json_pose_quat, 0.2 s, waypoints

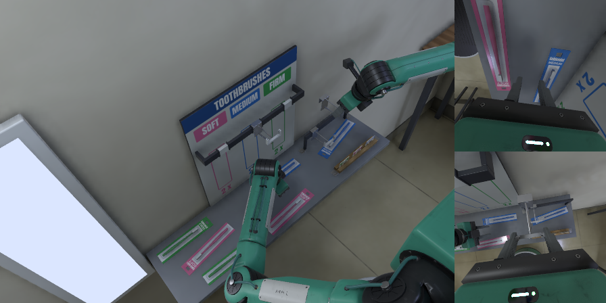R 568 -203 319, 42 0 -91, 1 -100 1, 56. L 607 55 61, 9 -28 -96, 100 -1 10, 35. Base. Camera 96 508 1217, 53 -29 -80, -61 -78 -13
{"right": {"position": [0.568, -0.203, 0.319], "rotation": [0.003, 0.977, 0.004, 0.214], "gripper": 0.056}, "left": {"position": [0.607, 0.055, 0.061], "rotation": [0.132, 0.707, 0.692, -0.066], "gripper": 0.035}, "base": [0.000, 0.000, 0.000]}

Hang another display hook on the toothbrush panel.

{"right": {"position": [0.567, -0.154, 0.348], "rotation": [0.002, 0.977, 0.004, 0.214], "gripper": 0.050}}
